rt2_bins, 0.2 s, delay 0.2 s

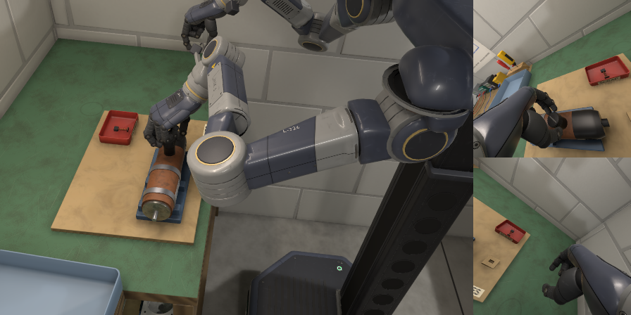R 484 -287 1054, 6 0 -100, 100 -6 6, 17, tips 15 25 124, 15 70 126, 7 44 74, -10 40 66, -21 39 59. L 505 10 989, 1 -1 -100, -91 -41 0, 32, tips 15 -23 124, 23 -70 125, 6 -71 125, -10 -40 66, -21 -39 59. Base. Camera 338 762 1685, 1 -72 -70, -99 -8 8

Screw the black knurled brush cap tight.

0 128 128 128 128 128 128 211 128 128 128 128 128 128 128 128 128 128 128 128 128 128 128 128 129 128 128 128 132 230 128 127 128 128 129 128 128 129 128 128 128 128 128 128 128 128 128 128
